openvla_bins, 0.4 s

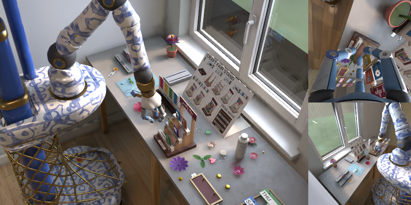R 8 67 1661, 20 71 68, 88 -44 20, 22, tips 0 -19 146, 16 9 146, -16 9 147. Base. Camera 1320, 0 -73 -69

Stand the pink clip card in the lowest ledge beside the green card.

110 98 159 135 125 127 39 128 128 128 128 128 128 128 128 128 128 128 128
